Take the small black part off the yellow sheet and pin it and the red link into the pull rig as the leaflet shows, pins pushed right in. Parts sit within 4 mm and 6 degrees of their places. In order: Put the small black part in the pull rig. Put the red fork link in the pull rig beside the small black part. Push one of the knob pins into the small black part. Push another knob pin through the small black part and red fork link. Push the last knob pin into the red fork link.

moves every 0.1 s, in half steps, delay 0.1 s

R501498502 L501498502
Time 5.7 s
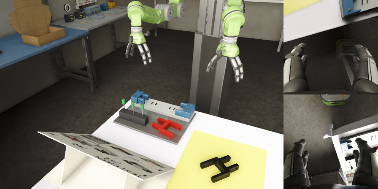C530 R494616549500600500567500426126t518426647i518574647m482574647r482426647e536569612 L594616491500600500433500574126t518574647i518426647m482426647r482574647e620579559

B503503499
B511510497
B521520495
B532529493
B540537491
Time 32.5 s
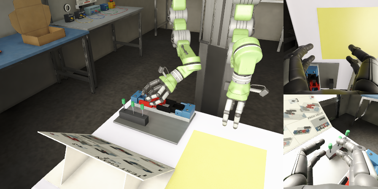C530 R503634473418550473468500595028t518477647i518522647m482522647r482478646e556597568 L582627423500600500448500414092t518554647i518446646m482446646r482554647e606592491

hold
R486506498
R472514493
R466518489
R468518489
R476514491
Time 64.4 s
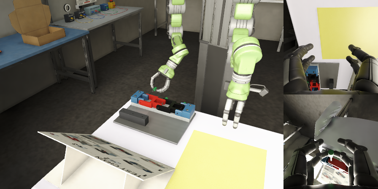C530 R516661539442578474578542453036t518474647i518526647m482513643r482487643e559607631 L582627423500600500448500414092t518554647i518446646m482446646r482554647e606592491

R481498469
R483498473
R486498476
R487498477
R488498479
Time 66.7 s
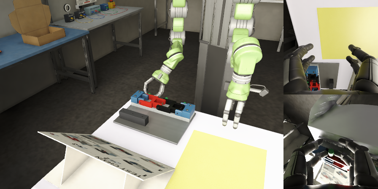C530 R508660525442578474578542453040t518472647i518528647m482517644r482485643e560611617 L582627423500600500448500414092t518554647i518446646m482446646r482554647e606592491

R496440539
R480430556m500506501r500493501
R470430563m500508502r500491502
R467436562m500509503r500491503
R471446551r500494502
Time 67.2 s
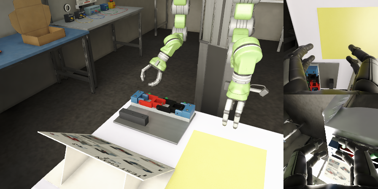C530 R504645537443578474578542453039t518473647i518528647m482522645r482478645e564607625 L582627423500600500448500414092t518554647i518446646m482446646r482554647e606592491

R477458540r500496501
R484472527
R489482519m500501500
hold
R498496505m500501500
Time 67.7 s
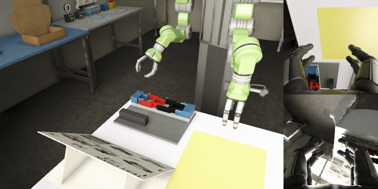C530 R499636545443578474578542453039t518473647i518527647m482526646r482473646e570604627 L582627423500600500448500414092t518554647i518446646m482446646r482554647e606592491

hold
hold
hold
hold
hold
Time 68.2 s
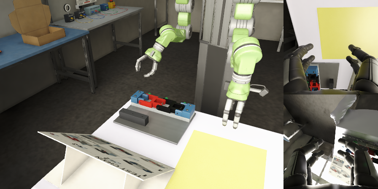C530 R499636545442578474578542453039t518473647i518527647m482527647r482473646e571604627 L582627423500600500448500414092t518554647i518446646m482446646r482554647e606592491

hold
hold
hold
hold
hold
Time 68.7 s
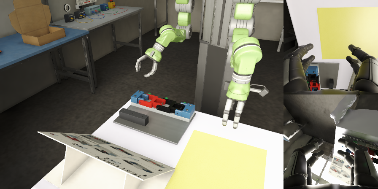C530 R499636545442578474578542453039t518473647i518527647m482527647r482473646e571604627 L582627423500600500448500414092t518554647i518446646m482446646r482554647e606592491

done
